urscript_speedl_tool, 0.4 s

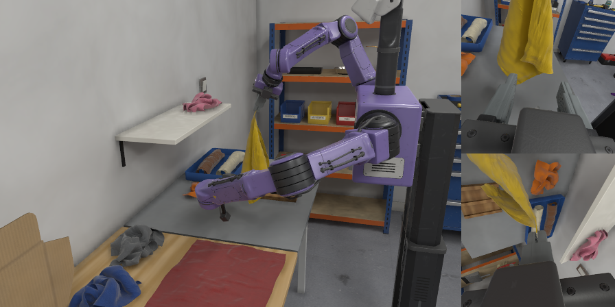R 90 307 1431, -34 83 45, -93 -38 -1, 1. L 24 538 1263, 49 21 85, 87 0 -50, 59. Base. Camera 732, -1 32 95, 100 3 0

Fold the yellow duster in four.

speedl(in_tool([-0.012, 0.006, -0.015, -0.20, 0.18, -0.39]), a=5) # right
rq_move(247) # right
speedl(in_tool([0.011, -0.015, 0.031, -0.17, -0.01, 0.04]), a=5) # left
rq_move(96) # left
set_base([0.000, 0.000, 0.000])
